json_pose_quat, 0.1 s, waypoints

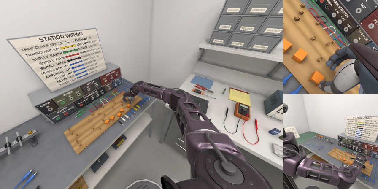R 625 -186 914, 0 1 -100, 82 57 1, 31, tips 13 17 104, 20 61 105, 6 61 105, -8 34 55, -18 33 50. Base. Head -28 42. Camera 125 -42 1453, 65 -35 -67, -47 -88 0
{"arm": {"position": [0.625, -0.186, 0.914], "rotation": [0.002, -0.465, -0.886, -0.004], "gripper": 0.031, "thumb": [0.013, 0.017, 0.104], "index": [0.020, 0.061, 0.105], "middle": [0.006, 0.061, 0.105], "ring": [-0.008, 0.034, 0.055], "little": [-0.018, 0.033, 0.050]}, "base": [0.000, 0.000, 0.000], "head": [-0.490, 0.734]}

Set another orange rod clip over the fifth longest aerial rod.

{"arm": {"position": [0.625, -0.186, 0.899], "ring": [-0.008, 0.034, 0.054]}, "base": [0.000, 0.001, 0.000], "head": [-0.487, 0.734]}
